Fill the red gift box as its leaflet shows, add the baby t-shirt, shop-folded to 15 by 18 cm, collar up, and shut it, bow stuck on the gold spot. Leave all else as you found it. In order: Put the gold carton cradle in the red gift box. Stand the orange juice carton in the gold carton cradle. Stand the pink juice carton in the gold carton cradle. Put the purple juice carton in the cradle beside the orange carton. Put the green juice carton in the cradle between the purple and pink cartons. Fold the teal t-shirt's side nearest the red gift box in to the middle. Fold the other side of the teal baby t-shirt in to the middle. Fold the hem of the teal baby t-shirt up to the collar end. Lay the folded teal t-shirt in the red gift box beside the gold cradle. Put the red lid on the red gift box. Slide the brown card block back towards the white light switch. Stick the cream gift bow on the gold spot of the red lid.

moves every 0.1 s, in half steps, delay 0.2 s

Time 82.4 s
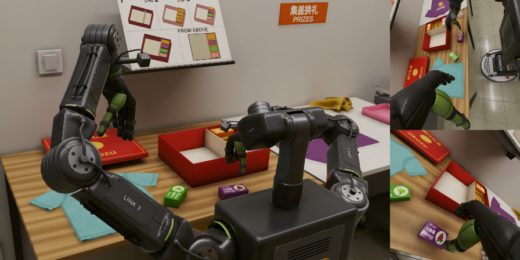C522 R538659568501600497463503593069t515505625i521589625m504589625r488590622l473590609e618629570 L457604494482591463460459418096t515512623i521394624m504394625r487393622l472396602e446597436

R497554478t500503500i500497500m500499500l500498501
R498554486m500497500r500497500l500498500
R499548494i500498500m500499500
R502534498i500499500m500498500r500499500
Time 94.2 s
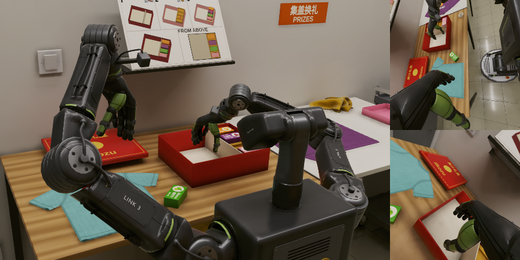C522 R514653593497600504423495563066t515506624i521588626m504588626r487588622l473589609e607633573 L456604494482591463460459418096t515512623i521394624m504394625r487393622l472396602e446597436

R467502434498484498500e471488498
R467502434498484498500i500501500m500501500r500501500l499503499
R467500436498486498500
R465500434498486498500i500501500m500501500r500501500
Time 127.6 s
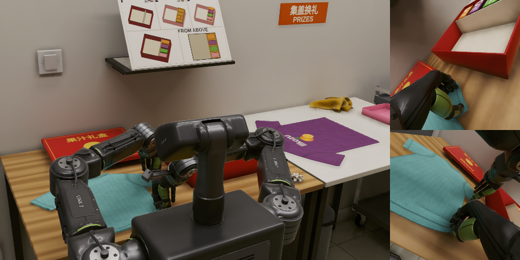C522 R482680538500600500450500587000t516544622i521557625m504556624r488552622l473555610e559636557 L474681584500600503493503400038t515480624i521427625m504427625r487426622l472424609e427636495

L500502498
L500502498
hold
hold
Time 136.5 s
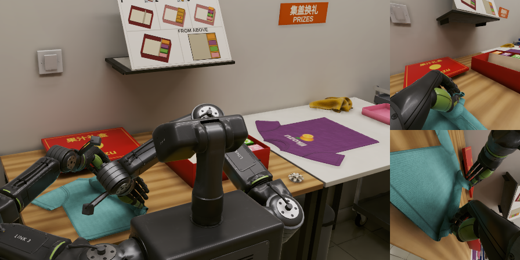C522 R466673528555578530452500588000t516544622i521557625m504555624r488552622l473554610e512613533 L440668566558574533518528406000t516456622i521443625m504444624r487448622l473446609e388653457

R502502500e492516503 L502510500511508494500
R504502499502500498500e494508501 L500506500508506497500
L502500500506504497500
hold
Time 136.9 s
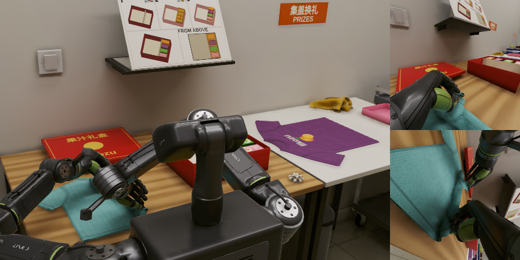C522 R466674529558575532452500588000t516544622i521557625m504555624r488552622l473554610e510615533 L440670566564568535513535407000t516456622i521443625m504444624r487448622l473446609e388659456

hold
hold
hold
R504496501 L508492501499500504500
R508496503498500502500 L517486506499500506500
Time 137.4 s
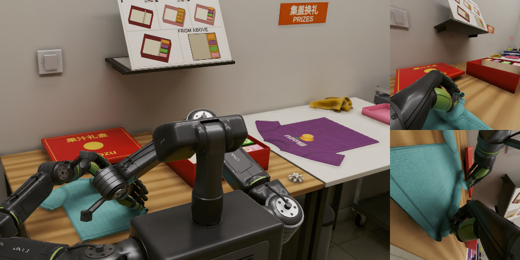C522 R466674529558574532452500588000t516544622i521557625m504555624r488552622l473554610e510615533 L439670566565567536512537408000t516456622i521443625m504444624r487448622l473446609e388660456

R515494504497500506500 L525480509497500506500
R517492508495500509500 L530478512495500509500
R519490507495500509500e526488513 L532476514495500511500
R519492507497500508500e527482508 L532478514495502511500
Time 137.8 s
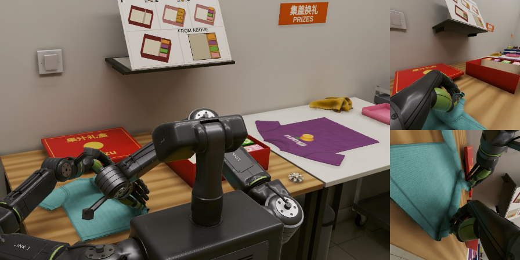C522 R467674529557576531452500588000t516544622i521557625m504555624r488552622l473554610e512615534 L442668567563569535511536408000t516456622i521443625m504444624r487448622l473446609e389658458

R517494508495500509500e529480506 L534482513496502513500
R517496508493500509500e534482509 L534488513494502515500
R519496509494500513500e536484511 L536492515494502515500
R521496509494500513500e540484513 L538496515492502517500
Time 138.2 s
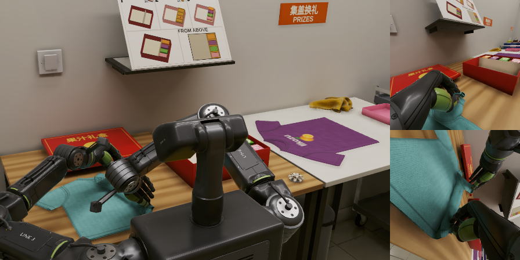C522 R471673531551581528452500588000t516544622i521557625m504555624r488552622l473554610e520610537 L449664571557576531507534406000t516456622i521443625m504444624r487448622l473446609e393650466

R519498507492500513500e540486511 L539498517493500519500
R519498507492500515500e542488510 L538500515493502519500
R519500507492500515500e543496516 L536502515492502517500
R517500508492500513500 L536504515492502517500
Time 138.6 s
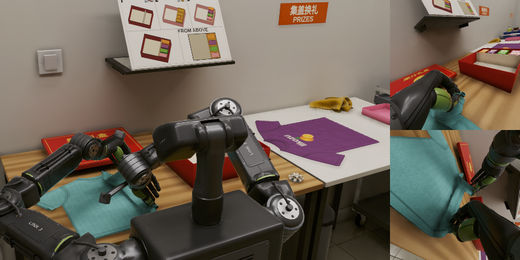C522 R474673533544586524452500588000t516544622i521557625m504555624r488552622l473554610e526608539 L455664574548584527502529404000t516456622i521443625m504444624r487448622l473446609e397645472

R515502508492500513500 L534506515492500517500
R515504508492500515500 L534512513490500518500
R515506508492500515500 L532516512490500518500e536474529
R517506506492500513500 L532520512490500518500
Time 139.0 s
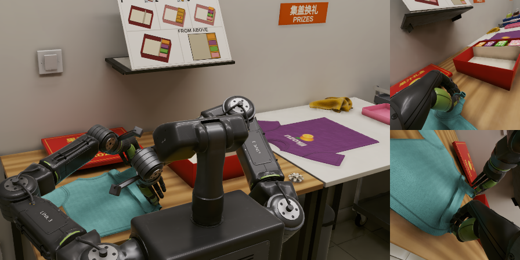C522 R477674535533592518452500588000t516544622i521557625m504555624r488552622l473554610e537609544 L463666578536591520497522403000t516456622i521443625m504444624r487448622l473446609e406639481

R515508506492500513500 L530520512492500517500
R513508506494500515500 L530520512492500517500
R511506505494500513500 L523516509494500513500
R510504503495500509500 L519510505495500509500
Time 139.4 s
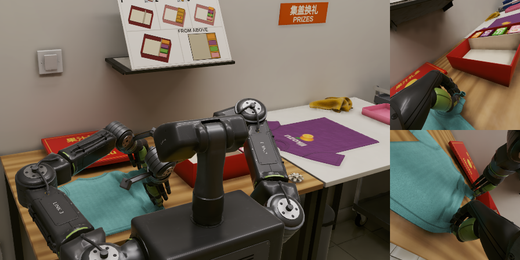C522 R479675536525596513452500588000t516544622i521557625m504555624r488552622l473554610e544611547 L469670580525596514495516401000t516456622i521443625m504444624r487448622l473446609e412636486

L508504501497500505500
hold
hold
hold
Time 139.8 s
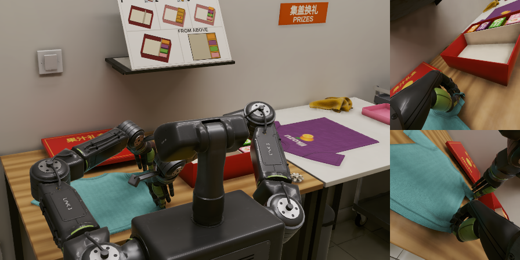C522 R481677537518598510452500587000t516544622i521557625m504555624r488552622l473554610e549613549 L472673582518598510494511401000t516456622i521443625m504444624r487448622l473446609e417635490

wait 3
L500498498
hold
hold
L500498498
R500498498500500502500 L500500498500500502500
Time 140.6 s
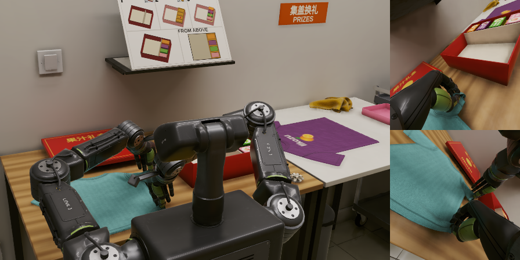C522 R481677537518598510452500588000t516544622i521557625m504555624r488552622l473554610e549613549 L472673582518598510494511401000t516456622i521443625m504444624r487448622l473446609e417635490

R504504499495500509500 L506510501495500509500
R508510501490500516500 L513520506492500517500
R510512503489500520500 L515526508493500521500
R508510503489500520500 L511526507495500519500
R504508499492500515500 L506522503496500515500
